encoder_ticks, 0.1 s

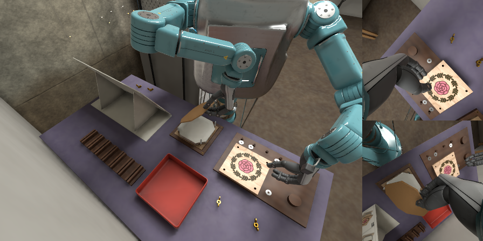R joints 108 13 -102 115 86 -91 21, 364 -84 173, 6 -75 -66, 27 64 -72, 0, tips 15 39 125, 21 55 126, 5 54 126. L joints 63 31 -50 81 68 -101 105, 524 168 96, -28 -67 -68, -26 -63 73, 24, tips 15 -27 125, 21 -66 125, 4 -66 125. Torso joints 302. Base. Camera 830 -54 656, -61 -18 -77, -25 97 -3
3277,2191,883,3361,3025,1010,2289,0,15,39,125,21,55,126,5,54,126,2769,2406,1477,2971,2817,901,3241,24,15,-27,125,21,-66,125,4,-66,125,302,0,0,2048

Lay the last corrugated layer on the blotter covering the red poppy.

3263,2191,870,3367,3002,1021,2283,0,16,48,122,20,49,124,4,52,125,2770,2406,1477,2970,2817,901,3241,24,16,-27,125,21,-66,125,4,-66,125,302,0,0,2048
